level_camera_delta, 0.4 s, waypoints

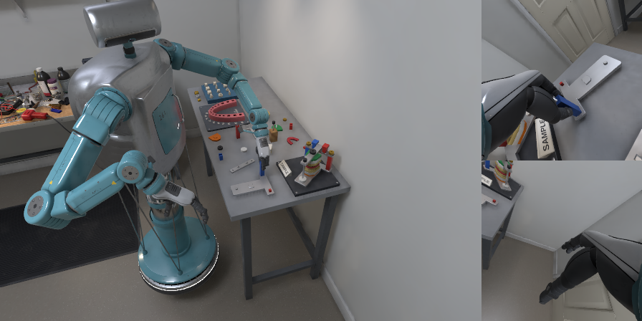R -189 698 578, 0 100 0, 99 0 -16, 96, tips 15 -12 123, 21 106 124, 4 106 125. L 64 898 1011, 1 100 -3, -25 3 97, 4, tips 16 -32 124, 16 -58 125, 7 -45 62. Base. Camera 963, -2 65 76, 100 4 0

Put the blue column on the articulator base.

R501500500 L498502503501500501496t503471488i505525488m500500502 B500500500
